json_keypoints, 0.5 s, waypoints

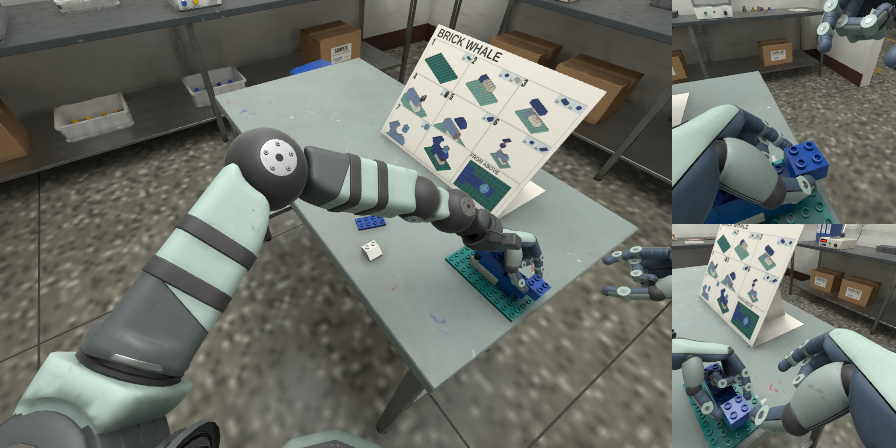R 470 -276 951, 14 70 -70, 98 -20 0, 28, tips 12 11 104, 13 67 105, 5 37 62, -8 34 55. L 493 -209 863, -43 -57 -70, -80 60 1, 19, tips 14 -17 104, 13 -60 105, 5 -37 56, -8 -35 50. Base. Camera 128 22 1332, 62 21 -76, 32 -95 0
{"right": {"points": [452.7, -360.3, 1034.6, 446.3, -271.4, 950.7, 493.2, -280.8, 950.8], "thumb": [12.2, 11.4, 104.3], "index": [12.6, 66.9, 105.0], "middle": [5.3, 36.6, 62.0], "ring": [-8.3, 33.8, 55.4]}, "left": {"points": [545.5, -140.1, 946.2, 477.8, -197.1, 862.9, 509.0, -220.4, 862.6], "thumb": [13.5, -16.7, 104.2], "index": [12.8, -59.7, 105.2], "middle": [5.2, -36.7, 56.0], "ring": [-8.5, -35.0, 50.1]}, "base": [0.0, 0.0, 0.000]}

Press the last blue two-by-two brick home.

{"right": {"points": [452.5, -360.2, 1034.8, 446.1, -271.4, 950.9, 492.8, -280.7, 951.1], "thumb": [12.2, 11.3, 104.3], "index": [11.9, 67.2, 104.9], "middle": [5.3, 36.7, 61.3], "ring": [-8.2, 33.9, 55.0]}, "left": {"points": [533.7, -132.0, 965.1, 462.6, -186.4, 881.8, 500.8, -215.0, 881.5], "thumb": [13.5, -11.3, 104.2], "index": [12.8, -66.2, 105.2], "middle": [5.2, -36.7, 60.0], "ring": [-8.5, -34.0, 53.1]}, "base": [0.0, 0.1, 0.000]}
